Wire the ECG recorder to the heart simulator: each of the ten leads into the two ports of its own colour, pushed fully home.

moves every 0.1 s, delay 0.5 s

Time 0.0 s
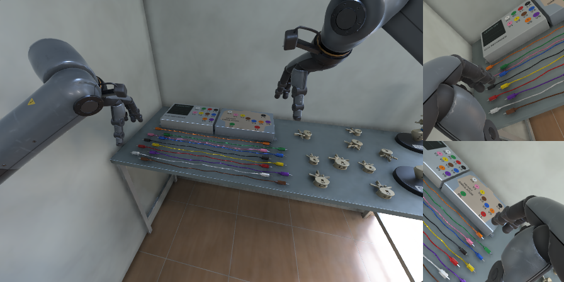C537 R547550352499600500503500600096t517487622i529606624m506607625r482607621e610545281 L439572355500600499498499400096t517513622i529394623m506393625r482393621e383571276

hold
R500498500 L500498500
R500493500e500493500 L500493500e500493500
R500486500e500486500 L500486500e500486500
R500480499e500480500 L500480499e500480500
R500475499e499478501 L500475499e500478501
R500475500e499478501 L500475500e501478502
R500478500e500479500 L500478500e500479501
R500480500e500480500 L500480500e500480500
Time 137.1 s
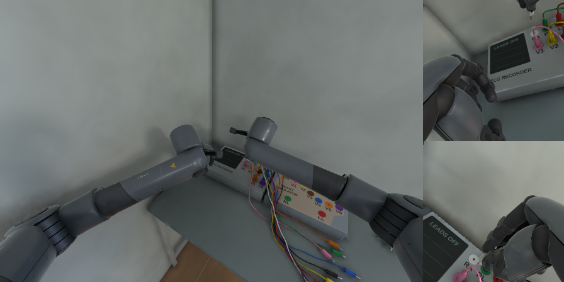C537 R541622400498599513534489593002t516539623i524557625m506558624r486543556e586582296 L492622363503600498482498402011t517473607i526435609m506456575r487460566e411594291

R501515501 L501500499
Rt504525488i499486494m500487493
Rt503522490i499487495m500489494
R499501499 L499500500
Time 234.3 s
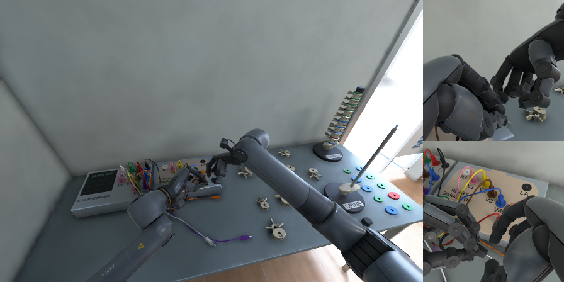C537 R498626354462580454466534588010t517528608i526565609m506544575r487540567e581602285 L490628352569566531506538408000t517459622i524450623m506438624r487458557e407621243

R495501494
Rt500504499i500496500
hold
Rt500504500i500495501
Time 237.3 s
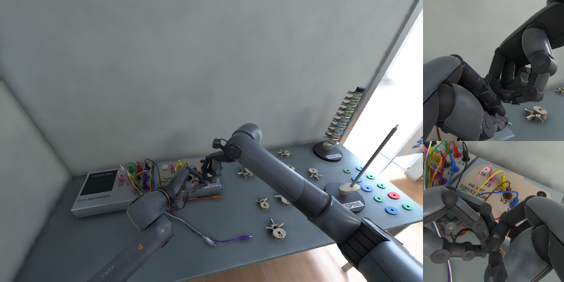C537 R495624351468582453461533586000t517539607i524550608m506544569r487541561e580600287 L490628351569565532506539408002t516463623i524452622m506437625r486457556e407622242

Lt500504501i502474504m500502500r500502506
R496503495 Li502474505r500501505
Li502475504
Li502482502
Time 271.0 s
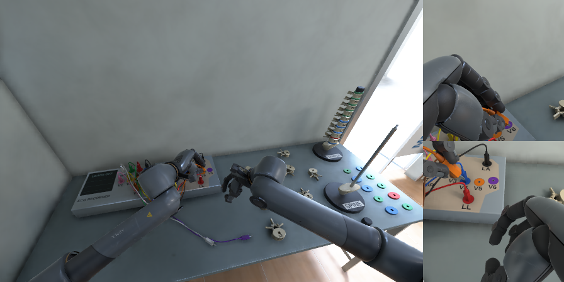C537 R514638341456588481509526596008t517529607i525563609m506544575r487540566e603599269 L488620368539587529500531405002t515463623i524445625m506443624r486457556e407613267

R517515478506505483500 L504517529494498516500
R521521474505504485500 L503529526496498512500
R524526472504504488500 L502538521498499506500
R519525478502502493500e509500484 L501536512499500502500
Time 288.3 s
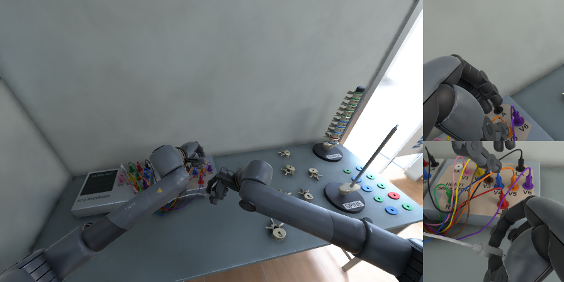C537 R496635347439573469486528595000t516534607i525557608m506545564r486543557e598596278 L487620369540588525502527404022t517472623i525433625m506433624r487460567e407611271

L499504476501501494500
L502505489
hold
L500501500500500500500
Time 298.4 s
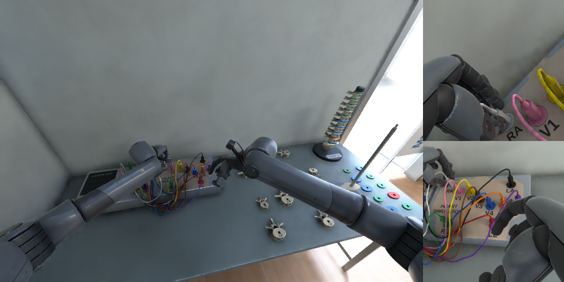C537 R499626355437570467491536593032t517513610i527580612m506544575r487540567e597591283 L442648398499599515497515401008t517465623i525439626m506443625r486457556e404597284

L484462476492500500500t500518500i501485500m500484500r500501504
L480468471491500500500t500518500i502484500m500483500
L477475467492500500500t500518500i502483500m500483500
L480484471494500500500t500513500i501487500m500487500
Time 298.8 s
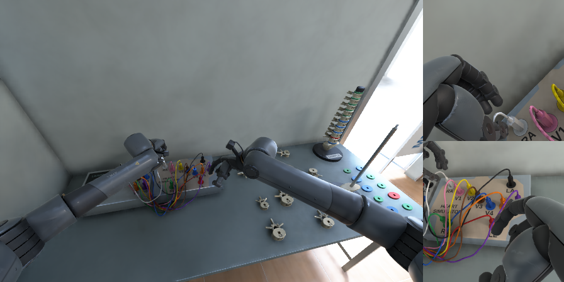C537 R499626355437570467491536593032t517513610i527580612m506544575r487540567e597591283 L440632394499599513497513401031t517477624i526429625m506430625r487459563e399591284

L486492479t500507500
L493497489
hold
hold
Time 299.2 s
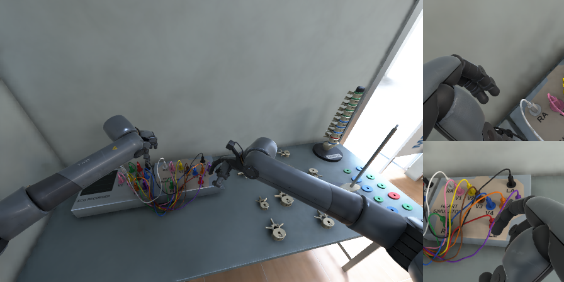C537 R499627355437570467491536593032t517513610i527580612m506544575r487540567e597591283 L431619382499600502498502400074t517499624i528408625m506408625r487460566e389583278

hold
hold
hold
hold
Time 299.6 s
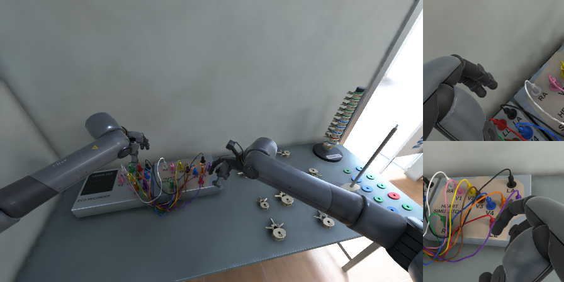C537 R499626355437570467491536593032t517513610i527580612m506544575r487540567e597591283 L429618377500600501498501400083t517503624i528404625m506404625r487460566e385580273

hold
hold
hold
hold
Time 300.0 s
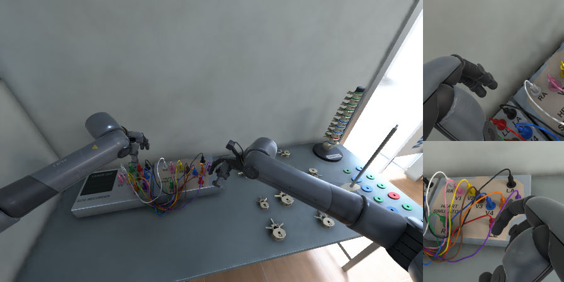C537 R499626355437570467491536593032t517513610i527580612m506544575r487540567e597591283 L429618377499600500498500400083t517503624i528404625m506404625r487460566e385580274

hold
hold
hold
hold
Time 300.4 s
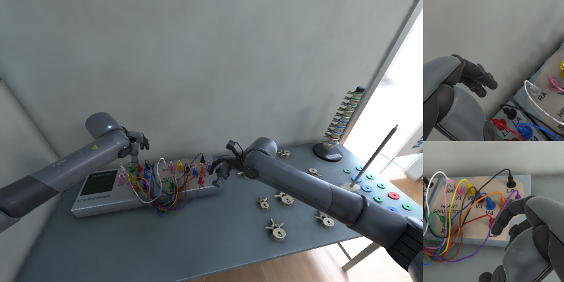C537 R499627355437570467491536593032t517513610i527580612m506544575r487540567e597591283 L429618377499600500498500400083t517503624i528404625m506404625r487460566e385580274

done
